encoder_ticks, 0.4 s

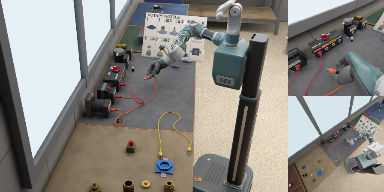R joints 95 20 -97 121 45 -79 158, 485 139 97, 21 66 -72, 84 -49 -21, 3, tips 15 34 124, 16 60 124, 7 45 63, -10 43 56, -22 42 51. Torso joints 614. Base. Camera -377 1872 1128, 39 -76 -52, -89 -46 0
3126,2272,942,3423,2558,1148,3841,3,15,34,124,16,60,124,7,45,63,-10,43,56,-22,42,51,614,0,0,2048

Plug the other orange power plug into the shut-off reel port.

2973,2133,1031,3157,2492,939,3995,0,19,60,113,21,35,113,7,45,63,-10,43,56,-22,42,51,615,0,0,2048
